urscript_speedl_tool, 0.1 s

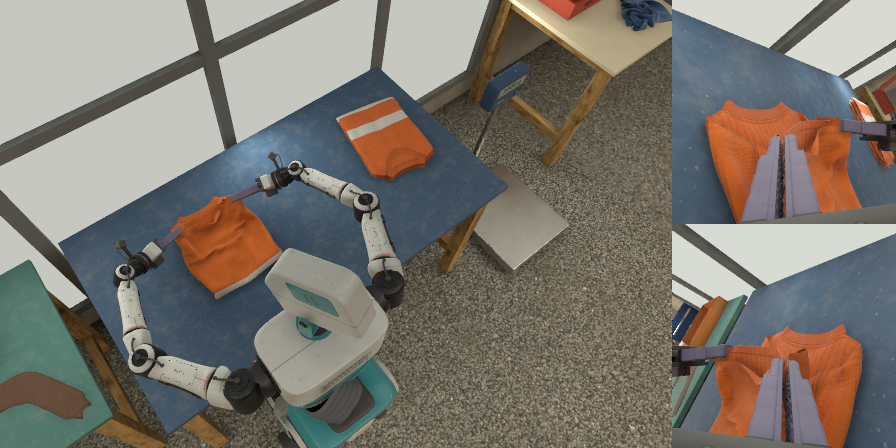R -324 1594 1000, -90 38 -21, 22 82 53, 5. L -504 1594 858, 43 38 82, 57 -82 8, 4. Base. Camera 1684, 2 87 49, 100 -3 0

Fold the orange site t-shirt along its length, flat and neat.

speedl(in_tool([0.010, 0.054, 0.037, -0.17, 0.00, 0.37]), a=5) # right
rq_move(255) # right
speedl(in_tool([0.010, -0.052, 0.040, 0.15, 0.00, -0.43]), a=5) # left
rq_move(255) # left
set_base([0.000, 0.000, 0.00])
